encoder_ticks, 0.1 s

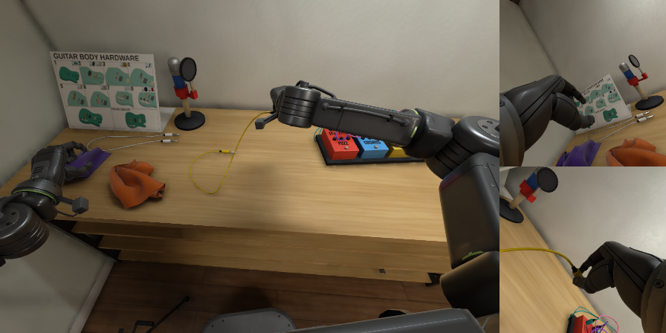R joints 85 43 -84 112 26 -77 66, 612 -144 228, 43 -16 -89, 90 10 42, 2, tips 13 29 104, 13 49 105, 6 37 53, -9 36 47, -18 35 43. L joints 123 97 -143 134 -26 -44 113, 499 348 214, 78 -6 -63, -63 -15 -76, 15, tips 13 -20 105, 13 -59 105, 6 -37 62, -8 -34 55, -18 -33 50. Torso joints 689. Base. Head -6 49. Camera 131 -8 556, 65 -7 -76, -11 -99 0
3010,2536,1098,3319,2349,1173,2804,2,13,29,104,13,49,105,6,37,53,-9,36,47,-18,35,43,3447,3156,421,3574,1751,1550,3336,15,13,-20,105,13,-59,105,6,-37,62,-8,-34,55,-18,-33,50,689,0,0,2048,1975,2605

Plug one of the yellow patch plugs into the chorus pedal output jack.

2972,2654,1138,3340,2345,1243,2891,0,16,51,94,18,26,94,6,37,53,-9,35,47,-18,35,43,3447,3156,421,3574,1753,1550,3335,15,13,-20,105,12,-59,105,6,-37,63,-9,-34,55,-18,-33,50,689,0,0,2048,1974,2604
